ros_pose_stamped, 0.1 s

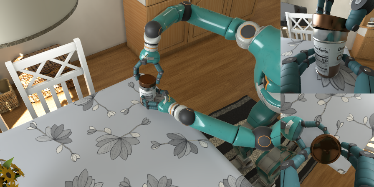R 550 -377 147, 23 11 -97, 64 -76 7, 78, tips 0 -52 145, 12 43 146, -12 43 146. L 552 -350 60, 18 -97 -17, -98 -19 0, 67, tips 0 47 145, 12 -38 147, -12 -37 147. Camera 1017 412 959, -34 -63 -70, -86 51 -5
right_pose: {position: {x: 0.5500, y: -0.3767, z: 0.1472}, orientation: {x: -0.931, y: -0.343, z: -0.125, w: 0.010}}
right_gripper: {position: 0.0776}
right_thumb: {thumb_x: 0.0000, thumb_y: -0.0518, thumb_z: 0.1453}
right_index: {index_x: 0.0115, index_y: 0.0431, index_z: 0.1464}
right_middle: {middle_x: -0.0115, middle_y: 0.0426, middle_z: 0.1464}
left_pose: {position: {x: 0.5519, y: -0.3501, z: 0.0598}, orientation: {x: 0.588, y: -0.487, z: 0.497, w: 0.412}}
left_gripper: {position: 0.0671}
left_thumb: {thumb_x: 0.0000, thumb_y: 0.0465, thumb_z: 0.1454}
left_index: {index_x: 0.0115, index_y: -0.0382, index_z: 0.1467}
left_middle: {middle_x: -0.0115, middle_y: -0.0372, middle_z: 0.1467}

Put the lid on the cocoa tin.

right_pose: {position: {x: 0.5540, y: -0.3754, z: 0.1463}, orientation: {x: -0.931, y: -0.343, z: -0.123, w: 0.011}}
right_gripper: {position: 0.0628}
right_thumb: {thumb_x: 0.0000, thumb_y: -0.0346, thumb_z: 0.1447}
right_index: {index_x: 0.0115, index_y: 0.0301, index_z: 0.1454}
right_middle: {middle_x: -0.0115, middle_y: 0.0305, middle_z: 0.1454}
left_pose: {position: {x: 0.5520, y: -0.3503, z: 0.0597}, orientation: {x: 0.588, y: -0.487, z: 0.497, w: 0.412}}
left_gripper: {position: 0.0526}
left_thumb: {thumb_x: 0.0000, thumb_y: 0.0325, thumb_z: 0.1444}
left_index: {index_x: 0.0115, index_y: -0.0271, index_z: 0.1455}
left_middle: {middle_x: -0.0115, middle_y: -0.0272, middle_z: 0.1454}
